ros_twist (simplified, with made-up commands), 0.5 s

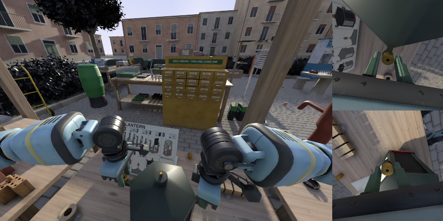R 379 -107 963, 0 0 -100, -92 39 0, 30. L 430 163 962, 0 0 -100, -99 12 0, 33. Base. Camera 196 3 1360, 88 3 -47, 4 -100 0

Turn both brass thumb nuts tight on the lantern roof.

right_twist: {linear: {x: 0.001, y: 0.000, z: 0.000}, angular: {x: 0.00, y: 0.00, z: -1.72}}
right_gripper: {position: 0.022}
left_twist: {linear: {x: 0.001, y: 0.000, z: 0.000}, angular: {x: 0.00, y: 0.00, z: -1.72}}
left_gripper: {position: 0.022}
cmd_vel: {linear: {x: 0.000, y: 0.000}, angular: {z: 0.000}}
